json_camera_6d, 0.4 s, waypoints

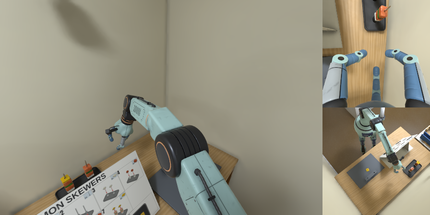R -222 178 765, -41 77 49, -29 -62 73, 50, tips 0 -33 147, 28 16 147, -29 17 147. Base. Camera 738, 0 -88 -47
{"arm": {"position": [-0.222, 0.178, 0.765], "rotation": [-0.861, -0.158, -0.483, -0.294, -0.621, 0.727], "gripper": 0.050, "thumb": [0.000, -0.033, 0.147], "index": [0.028, 0.016, 0.147], "middle": [-0.029, 0.017, 0.147]}, "base": [0.000, 0.000, 0.000]}

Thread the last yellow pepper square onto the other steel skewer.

{"arm": {"position": [-0.070, 0.227, 0.797], "rotation": [-0.715, -0.067, -0.696, -0.552, -0.557, 0.621], "gripper": 0.050, "thumb": [0.000, -0.033, 0.147], "index": [0.028, 0.016, 0.146], "middle": [-0.029, 0.017, 0.147]}, "base": [0.000, 0.000, 0.000]}
